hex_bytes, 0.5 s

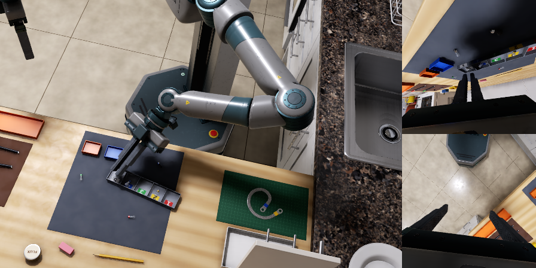R -416 1016 924, 0 100 0, 40 0 -91, 128. L -105 1147 567, -56 60 -57, 71 0 -70, 10. Camera 1188, 10 85 52, 99 -12 0

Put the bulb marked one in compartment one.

8008008008008008000006F1A1C88CA84997A45EC2
